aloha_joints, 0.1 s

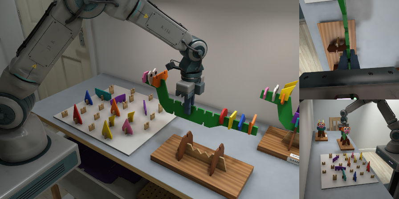R joints 51 36 12 91 -8 54 -123, 467 -375 179, 0 0 -100, 100 -7 0, 6. Torso joints 519. Base. Camera -261 -702 653, 73 49 -48, 55 -83 -2
[0.895, 0.620, 0.213, 1.590, -0.147, 0.949, -2.139, 0.05, 0.519, 0.000, 0.000, 0.000]

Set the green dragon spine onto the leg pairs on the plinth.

[0.985, 0.651, 0.205, 1.540, -0.149, 0.967, -2.239, 0.00, 0.519, 0.000, 0.000, 0.000]
